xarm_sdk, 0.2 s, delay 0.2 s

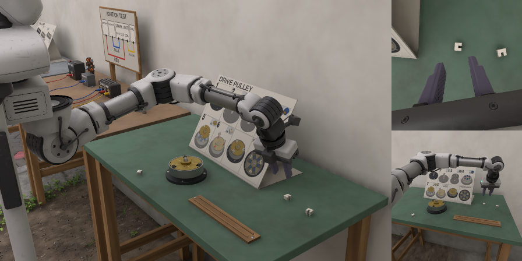R 811 -238 110, 38 16 -91, 36 -93 -1, 34. Base. Camera 104 -1110 676, 42 83 -37, 89 -46 -4
arm.set_servo_cartesian([810.6, -237.8, 109.6, -179.3, -24.3, 20.7])
arm.set_gripper_position(262)
base.move(0.0, 0.0, 0.0)

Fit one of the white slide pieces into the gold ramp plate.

arm.set_servo_cartesian([845.0, -309.8, 78.0, -179.8, -24.0, 21.2])
base.move(0.0, -0.2, 0.0)
